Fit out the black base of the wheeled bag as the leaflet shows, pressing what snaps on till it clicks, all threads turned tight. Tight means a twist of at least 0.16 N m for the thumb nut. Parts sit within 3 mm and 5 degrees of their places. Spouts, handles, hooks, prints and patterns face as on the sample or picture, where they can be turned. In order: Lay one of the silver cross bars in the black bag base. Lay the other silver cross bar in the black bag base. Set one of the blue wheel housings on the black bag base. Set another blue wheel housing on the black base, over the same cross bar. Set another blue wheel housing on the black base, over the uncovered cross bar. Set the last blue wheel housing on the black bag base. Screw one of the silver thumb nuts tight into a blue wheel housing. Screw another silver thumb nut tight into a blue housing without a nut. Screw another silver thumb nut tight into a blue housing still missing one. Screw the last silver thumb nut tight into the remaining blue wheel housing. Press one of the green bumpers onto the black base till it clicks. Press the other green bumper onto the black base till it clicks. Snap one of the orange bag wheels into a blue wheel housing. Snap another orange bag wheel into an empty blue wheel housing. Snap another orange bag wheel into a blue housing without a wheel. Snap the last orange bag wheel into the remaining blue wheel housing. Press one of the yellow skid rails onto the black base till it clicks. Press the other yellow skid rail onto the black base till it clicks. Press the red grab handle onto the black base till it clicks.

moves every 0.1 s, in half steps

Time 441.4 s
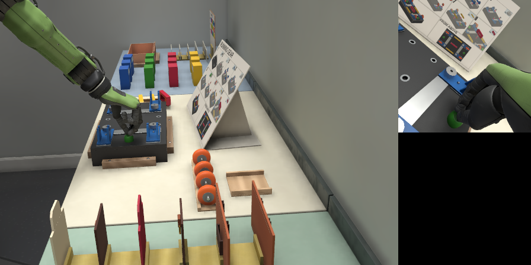C523 R451622532502600501597498523000t515543624i524552625m506550625r490541560e400522480

R496514499
R497518497499500501500t500507498i499497499m499496499r500500501
R497522497t501511496i498494497m499494497
R497526497t501507498i499496498m500496498
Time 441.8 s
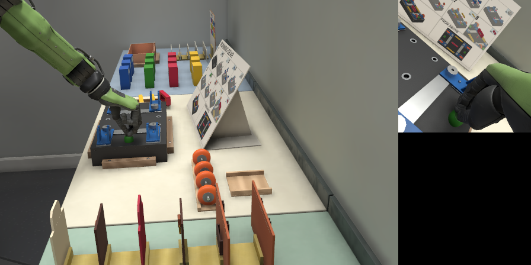C523 R451622533503600501597497523000t515544623i524552625m505550625r490541560e399524480

R498530496t501508498m500495498
R498532496t501508498i498494498
Rt501509497m500494498
Rt502510496i498492497m500493497
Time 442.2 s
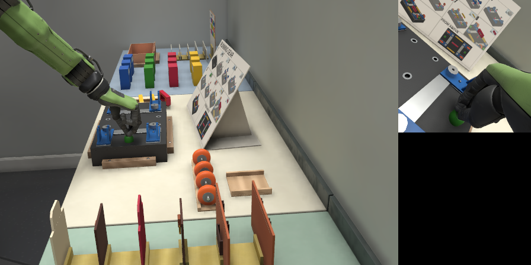C523 R450622533503600501597497523000t515546623i524553626m506550625r490541561e399524480

hold
Rt502512496i498491497m500493497r500500499
R501526496t502509497i498494498m500495498
R503514500500500503500t501496500i499503500m500506500r500500502
R506494508500500500500t500481501i499514500m501516500r500499505
R508468521500500497500t500477501i500517500m501520500r500499506
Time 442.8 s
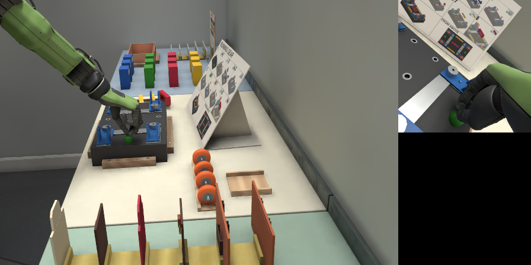C523 R451622533502600501597497524002t516540623i524558626m507557625r490541562e400523480

R505450545498500493500t500481501i500514500m500515501
R500454571500498489500
R498462588498498487500t500497500
R500468595498500490500
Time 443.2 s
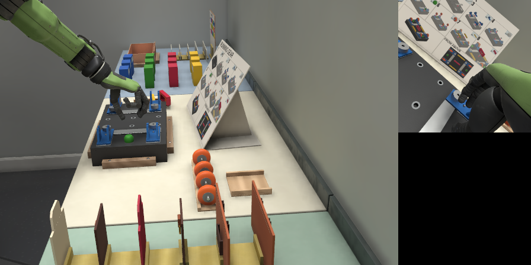C523 R452614544508600501597492524034t515522624i524571626m507572625r490540566e403524484

R498468596497498492500
R495466594497498494500
R492460591498498496500
R488456590498496496500
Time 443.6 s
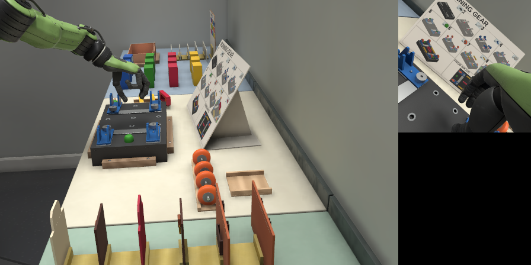C523 R451606566514599498596487525035t515522624i524572626m507572625r490540566e399537493

R488454584499496499500
R488456578497496500500
R488462563497496500500
R490472543
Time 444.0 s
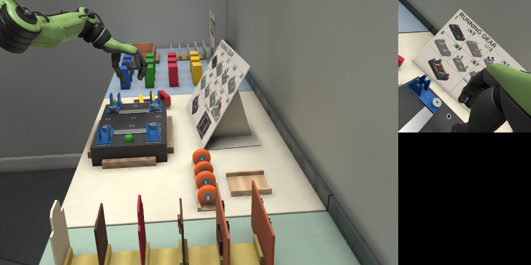C523 R449596583515599497595487528035t515522624i524572626m507572625r490540566e397545506

R494484521500498500500
R496494507
hold
hold
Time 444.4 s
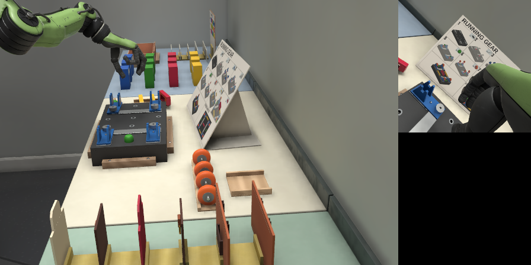C523 R448594586514599497595487529035t515522624i524572626m507572625r490540566e397546508

B500500501
B500500511
B500500529
R500500503 B500500546
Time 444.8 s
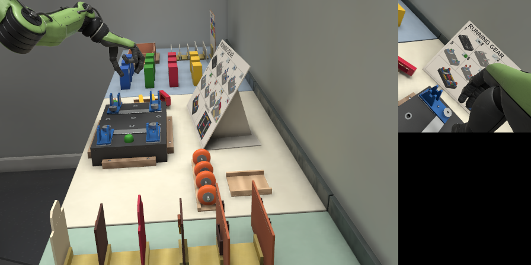C523 R445594593515599498593487534035t515522624i524572626m507572625r490540566e397546511

B500500553
R498500504 B500500549
R498500501500500500500 B500500536
B500500517
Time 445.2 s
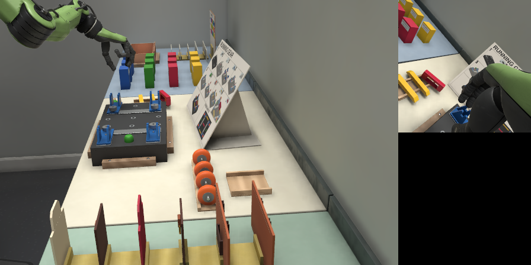C523 R435594612515599499588487546035t515522624i524572626m507572625r490540566e399546526

R501500494
hold
hold
hold
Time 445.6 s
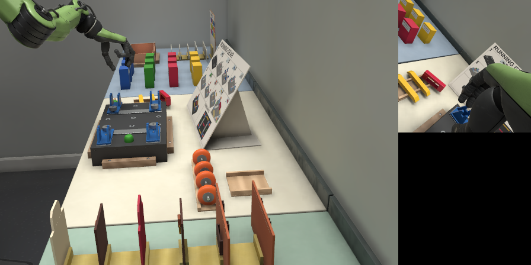C523 R435594612515599500588487546035t515522624i524572626m507572625r490540566e399546526

hold
hold
hold
R500510507498498501500
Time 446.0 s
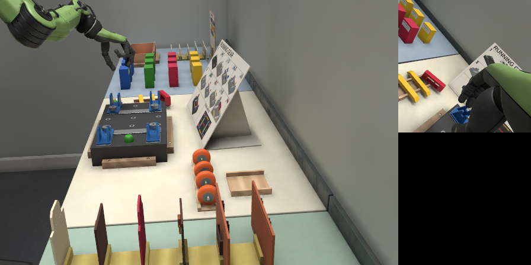C523 R435595612515599500588487546035t515522624i524572626m507572625r490540566e399546526

R499522518500494503500
R495540536499490506500
R490556553498486507500
R481564564497482510500
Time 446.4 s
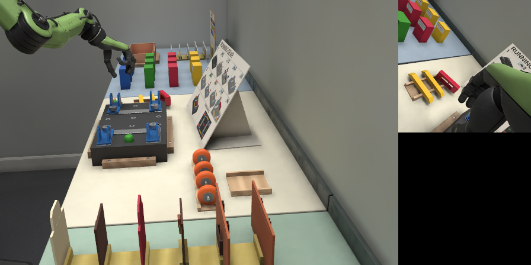C523 R434604620510600499584492554035t515522624i524572626m507572625r490540566e394551533

R472564566499480508500
R463560568499480508500
R458554567500480507500
R455552564500480507500
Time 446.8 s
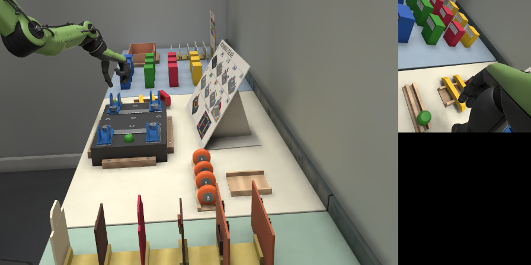C523 R425617635504600499575498566035t515522624i524572626m507572625r490540566e384557547

R458550554501482504500
R474542532502488503500
R490530510501494502500
R498516501
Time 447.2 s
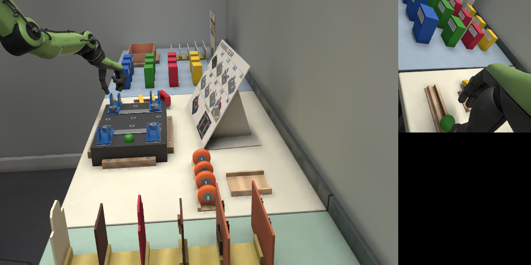C523 R421625641502600500570499571035t515522624i524572626m507572625r490540566e379558556

R500506500
hold
hold
R497514500501502502500
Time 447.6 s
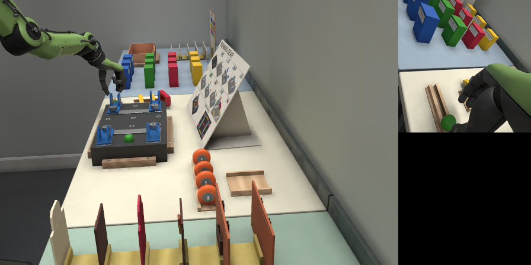C523 R421626641502600500570499571035t515522624i524572626m507572625r490540566e379558556

R494530499501502504500
R497540500500498503500
R500540500500496500500
R500534500500496500500
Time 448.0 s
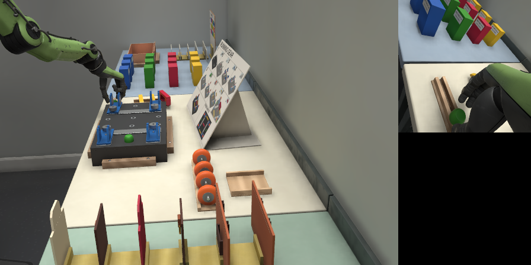C523 R420634641500600500569500572035t515522624i524572626m507572625r490540566e377558559

R500524500
R500512500
hold
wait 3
Rt500505500i500494500m500495500
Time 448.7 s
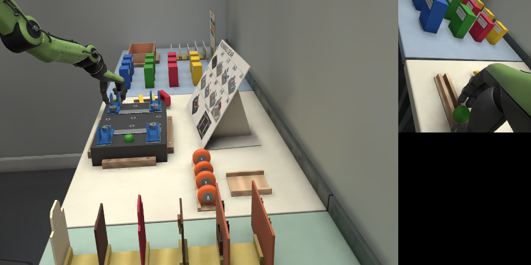C523 R420637641500600500569500573034t515522624i524571626m507572626r490540566e377557561

hold
Rt500505500i500494500m500494500
Rt500504500i500494500m500494500
Rt500504500i500494500m500494500
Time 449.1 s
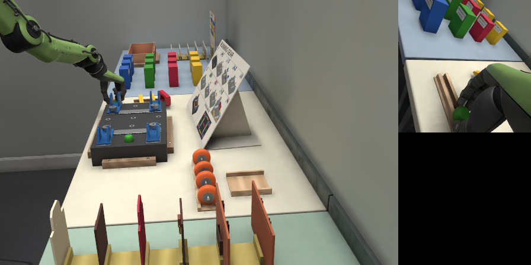C523 R420637641500600500569500573023t515527624i524564626m507565626r490540566e377557561

Rt500499500m500499500
Rt500505499i499498499m499498499r500500499
Rt501510497i499497498m499496497r500500497
Rm500496498
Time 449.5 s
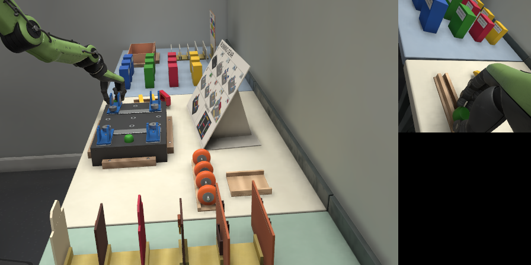C523 R420637641500600500569500572020t515528624i524563625m506564625r490540564e377557561

Rt500507498m500497499r500500497
Rt500506499r500500497
Rm500496499r500500497
Rr500500497
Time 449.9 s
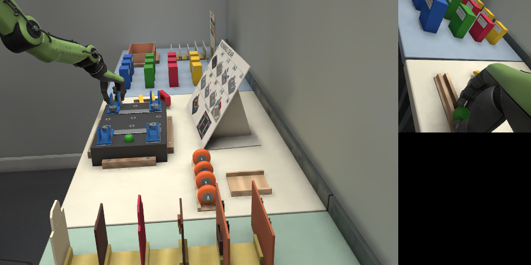C523 R420637641500600500569500573021t515527624i524563625m506564625r490540560e377557561

Rt500508498r500501497
hold
R500494500r500501498
R500482500r500501498
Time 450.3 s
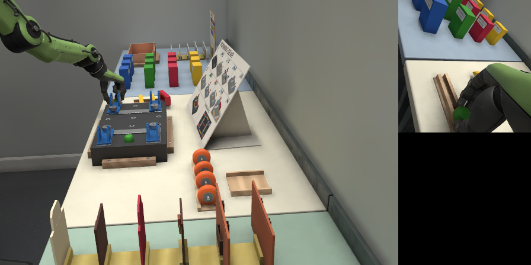C523 R420636641500600500569500572021t515528624i524563625m506564626r490541557e377557561

R510464490500504497500i499496499
R528446477499514498500t500508498r500501499
R543436460499522498500m500495498
R550430450500528497500t500509498i500495499
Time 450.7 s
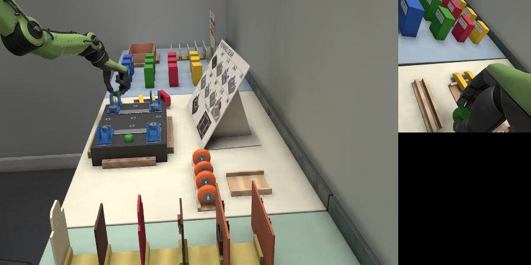C523 R427624635502600500577499564020t515528624i523563625m507564625r490543556e381557553

R549432446500528497500
R541432449499528496500
R530440457499524496500
R520458470500516497500
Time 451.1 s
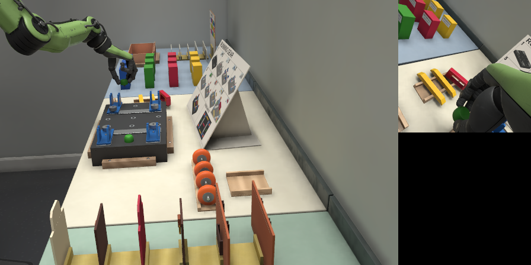C523 R435611625504600500587496548020t515528624i524562625m507564625r490543556e389554543

R510476483500508497500
hold
R500498500500502500500
hold
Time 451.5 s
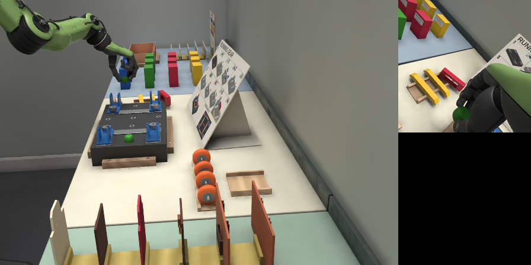C523 R436609623505600500589496546020t515528624i524562625m507564625r490543556e391553540

hold
B500500495
B500500481
R500500497 B500500466
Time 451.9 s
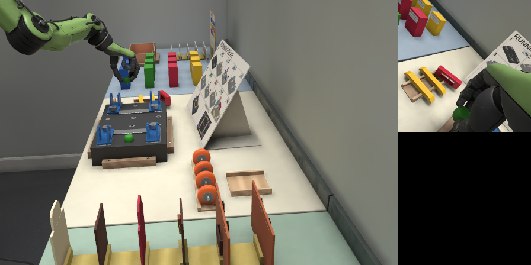C523 R439609619505600499590496543020t515528624i524562625m507564625r490543556e391553539

R502500496 B500500458
Rt501510498 B500500465
B500500482
R497500506
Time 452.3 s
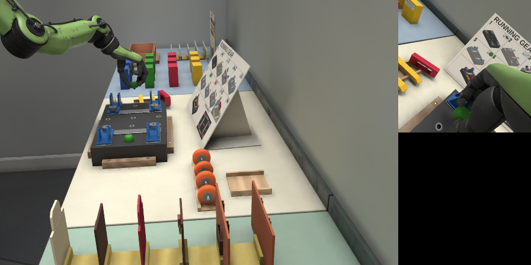C523 R446609606505600499594496535020t515528624i524562625m507564625r490543556e392553529

R497500506
hold
hold
hold
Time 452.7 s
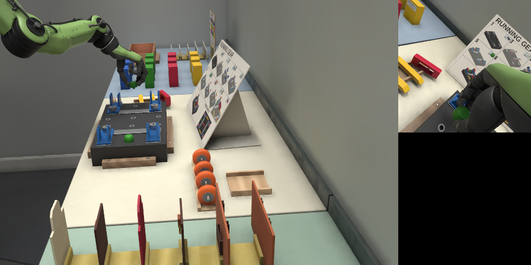C523 R445609607505600499593496535020t515528624i524562625m507564625r490543556e392553530

hold
hold
R500510503499500501500
R501524501
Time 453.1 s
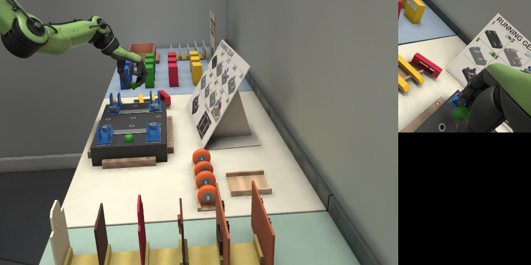C523 R446610607504600499593497536020t515528624i524562625m507564625r490543556e391553531

R503542500500500506500
R501552501500500506500
R501546501500502506500
R500530500501502504500
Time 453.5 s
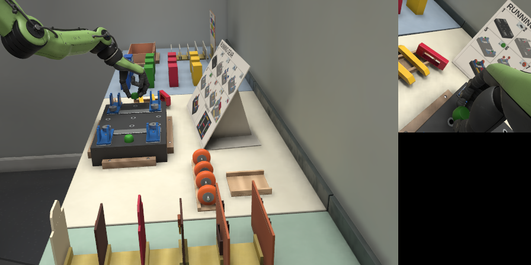C523 R446619608501600498594500535020t515528624i524562625m507564625r490543556e389555534

R499516499
hold
hold
hold
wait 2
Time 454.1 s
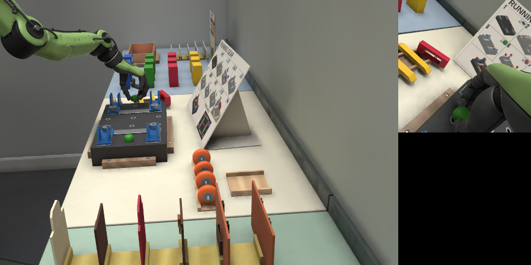C523 R446621607500600499594501535020t515528624i524562625m507564625r490543556e389555535

R500500500
R501502499
R500506500
R500508500500498500500
R500510500
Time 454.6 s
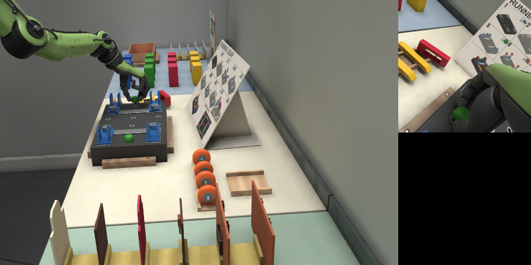C523 R446622607500600499594501535020t515528624i524562625m507564625r490543556e389555535

R500512500500496500500
R500512500
R499510501500498500500
R499510501500498500500
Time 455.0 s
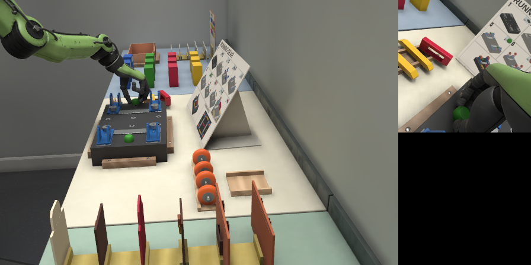C523 R446624607500600499593501537020t515528624i524562625m507564625r490543556e388555536

R500514500
hold
hold
hold
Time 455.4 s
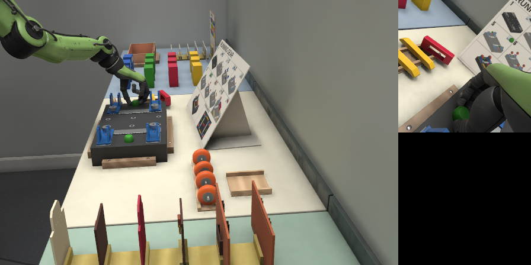C523 R446626607500600499593501538020t516528624i524562625m507563625r490543556e388555536

Rt500505499i499498499m500498499
Rt499500500i500501500m499500500
Rt500499500i500502500m500502500
Rt500498500i500503500m500503500
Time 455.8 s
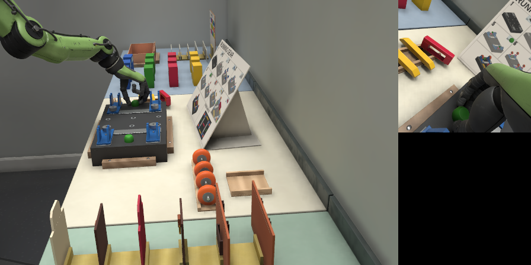C523 R446626607500600499592501538023t516526625i524564625m507564625r490543556e388555536

Rt500497500i500504500m500505500
Rt500494500i500507500m500509500r500499502
Rt499497500i500506500m499510500r500499505
R503502503500500500500m499511500r500498506
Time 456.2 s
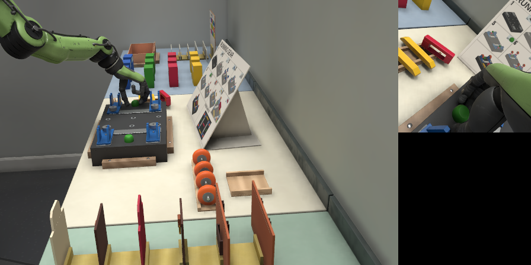C523 R445626607500600499592501538032t515521625i524571625m507566625r490541560e388555536

Rm499511500r500499506
Rm499512501r500499505
Rm499512501
Rm498512501
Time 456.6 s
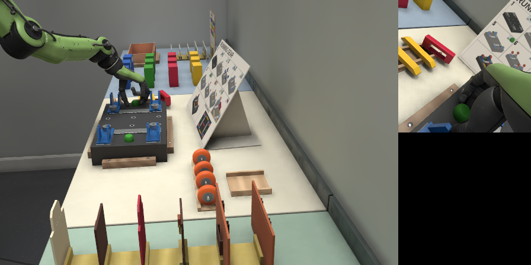C523 R445626607500600499592501539034t515522625i524572625m506569625r490540566e388555536

Rm498512501
Rm498512501
Rm498512501
hold
Rm499512500
R507492504
R507480504m499512500
R510472505500502497500
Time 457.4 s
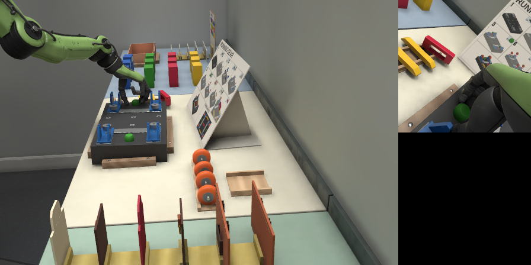C523 R445624607500600499592500539036t515522625i524572625m506574625r490540566e388555535

R507480502
R506492500m499508501
hold
R503500503m500506502
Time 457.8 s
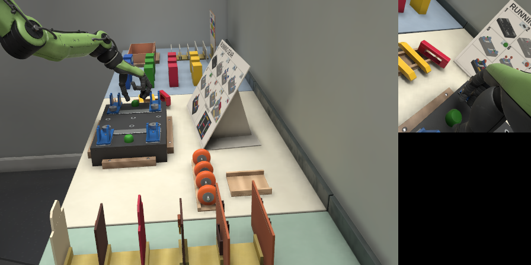C523 R446621607502600499593499538037t515522625i524572625m505576625r490540566e389555534

Rm500505502
Rm501503501
Rt500506500i500495500m501496500
Rm501494499
Rt500506500i500495500m501494499
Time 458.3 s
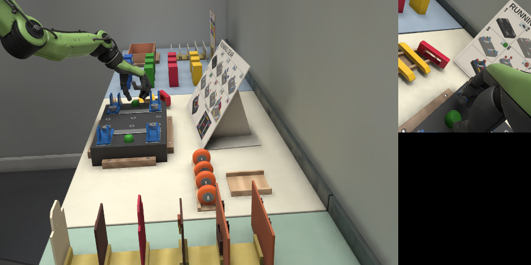C523 R446621607501600499593499538028t515527625i524567625m506571625r490540566e389555534

Rt500505500i500495500m500494500
R497500500t500505500i500495500m500495500
Rt500505500i500495500m500495500
Rt500505500i500495500m500495500
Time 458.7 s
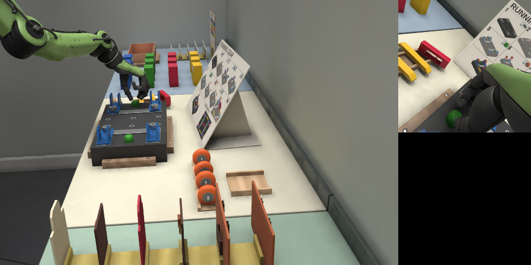C523 R446621607501600499593499538015t515533625i524561625m506565625r490540566e389555534

Rt500505500i500495500m500495500
Rt500505500i500494500m500495500
Rt500505500i500494500m500495500
Rt500505500i499494500m500495500
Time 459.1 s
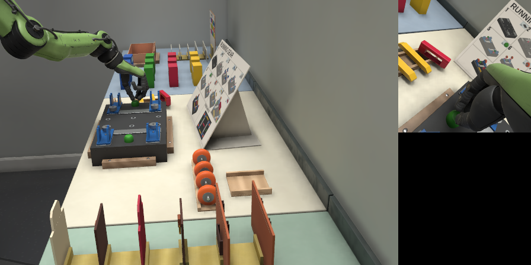C523 R446621607501600498593499538002t515539625i524554626m506558626r490540566e389555534

Rt500505500i499495500m500495500
Rm500494500
Ri500498499m500494499
Rt501508497i499496498m500497498
